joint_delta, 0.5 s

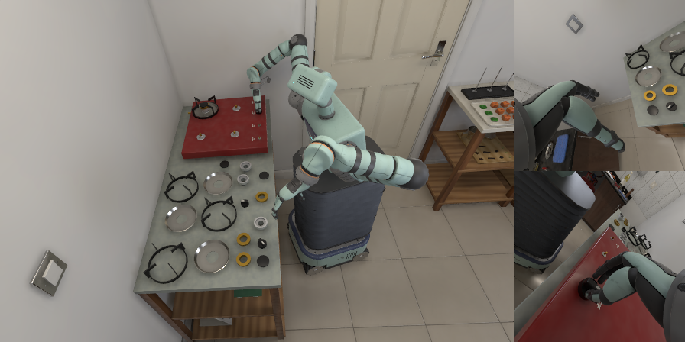R joints 63 137 -90 113 -40 72 46, 266 -485 89, 1 -1 -100, 30 95 -1, 23, tips 13 21 105, 18 57 106, 4 57 105. L joints 62 133 -19 106 144 -94 59, 400 427 385, 0 0 -100, -97 -25 0, 81, tips 13 10 103, 18 -89 104, 3 -90 105. Torso joints 156. Base. Camera 564 926 1118, -11 -67 -73, -96 26 -9

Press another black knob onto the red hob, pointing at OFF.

R497518524501495528504501t500500500i500500500m500500500 L501500499500500500500500 B500500500
